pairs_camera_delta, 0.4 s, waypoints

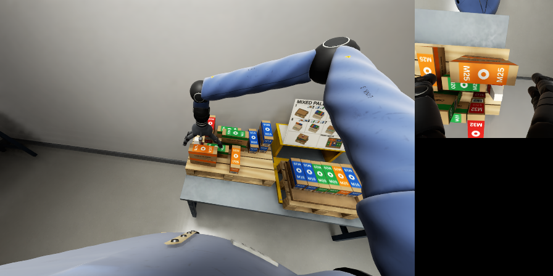R -27 39 874, 0 64 77, -99 -12 10, 152, tips 0 -107 166, 15 107 168, -15 106 168. Base. Camera 998, 0 -64 -77

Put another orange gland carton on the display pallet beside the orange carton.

position x=+0 y=+31 z=+39 rotation rx=-0.4 ry=-0.5 rz=-0.4 thumb thumb_x=+0 thumb_y=+0 thumb_z=+0 index index_x=+0 index_y=+0 index_z=+0 middle middle_x=+0 middle_y=-1 middle_z=+0 | base forward=+0 left=+0 turn_left=+0.0
